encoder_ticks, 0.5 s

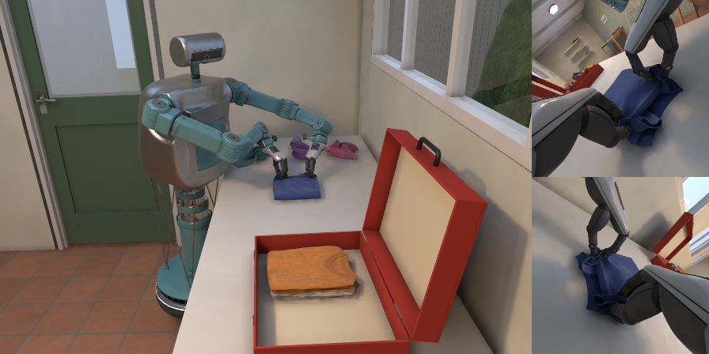R joints 73 -17 -97 85 25 -114 118, 418 115 27, 13 -5 -99, 92 -37 14, 2, tips 16 41 122, 20 58 125, 4 58 125. L joints 66 46 -65 84 105 -60 -61, 532 178 30, 2 -14 -99, -14 98 -14, 1, tips 18 -41 122, 21 -58 125, 4 -56 124. Torso joints 238. Base. Camera 1282 -1417 749, -48 79 -38, 86 51 -5
2881,1856,940,3018,2333,751,3390,2,16,41,122,20,58,125,4,58,125,2804,2571,1310,2999,3245,1370,1359,1,18,-41,122,21,-58,125,4,-56,124,238,0,0,2048

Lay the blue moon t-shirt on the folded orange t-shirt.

2863,1851,943,3006,2312,754,3382,0,17,58,115,20,44,119,5,51,122,2806,2581,1304,3009,3233,1364,1368,17,14,-31,124,21,-62,125,4,-63,125,238,0,0,2048
